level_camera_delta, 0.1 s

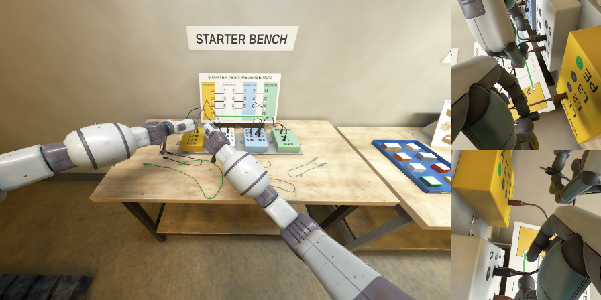R -40 506 709, 43 44 79, -82 -19 55, 12, tips 24 36 133, 26 81 135, 9 55 90. L -217 467 717, -18 39 90, -97 7 -23, 0, tips 27 -44 134, 30 -69 135, 9 -56 79. Base. Head 0 43. Camera 622, 0 68 73, 100 0 0

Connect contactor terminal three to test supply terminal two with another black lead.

R510485489495486498501t500500500i500500500m500500503 L505502502500495500501t502488495i500513492m500500500 B500500500 E501500
